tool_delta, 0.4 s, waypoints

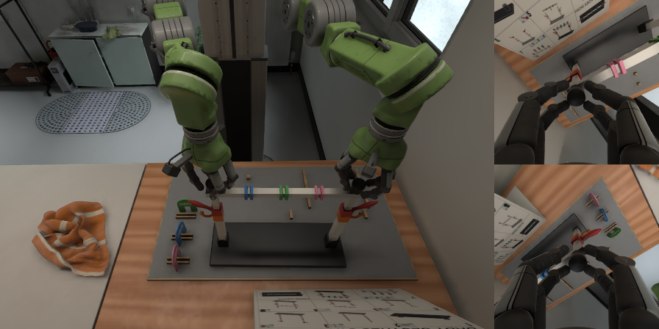R -84 466 350, 1 100 0, -79 1 62, 21, tips 19 -18 147, 18 19 147, -18 19 147, -18 -19 147. L 233 464 348, -1 100 0, -85 -1 53, 22, tips 18 19 147, 18 -19 147, -18 -19 147, -18 19 147. Base. Camera 786, -1 75 66, 100 2 0

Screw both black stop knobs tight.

R498502496499500501490t500506500i500494500m500494500r500505500 L501500498500499500490t500494500i500506500m500505500r500495500 B500500500
